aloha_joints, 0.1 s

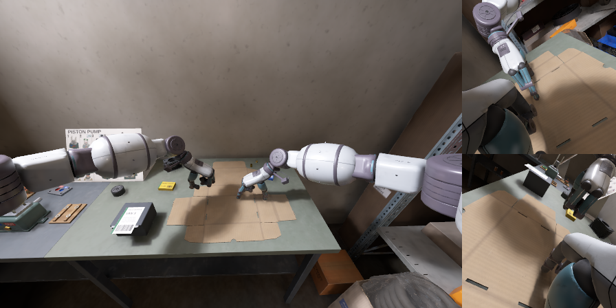R joints 108 40 -105 84 121 -45 -60, 753 -101 20, 0 1 -100, 6 100 1, 77, tips 23 -10 152, 22 121 155, 9 54 93. L joints 108 43 -98 85 118 -53 -58, 755 126 75, -1 -1 -100, -5 100 -1, 7, tips 24 -26 133, 30 -52 80, 8 -54 93. Torso joints 463. Base. Head 0 33. Camera 212 0 623, 84 0 -54, 0 -100 0
[1.888, 0.749, -1.716, 1.489, 2.065, -0.928, -1.011, 0.06, 0.024, -0.026, 0.133, 0.030, -0.052, 0.080, 0.008, -0.054, 0.093, 1.883, 0.696, -1.831, 1.468, 2.106, -0.789, -1.045, 0.65, 0.023, -0.010, 0.152, 0.022, 0.121, 0.155, 0.009, 0.054, 0.093, 0.463, 0.000, 0.000, 0.000, -0.001, 0.575]

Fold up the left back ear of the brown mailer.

[1.890, 0.717, -1.718, 1.344, 2.079, -1.010, -1.107, 0.06, 0.024, -0.026, 0.133, 0.030, -0.051, 0.079, 0.009, -0.055, 0.093, 1.879, 0.692, -1.839, 1.463, 2.099, -0.787, -1.041, 0.52, 0.026, -0.009, 0.152, 0.023, 0.114, 0.156, 0.009, 0.054, 0.093, 0.462, 0.000, 0.000, 0.000, -0.002, 0.575]
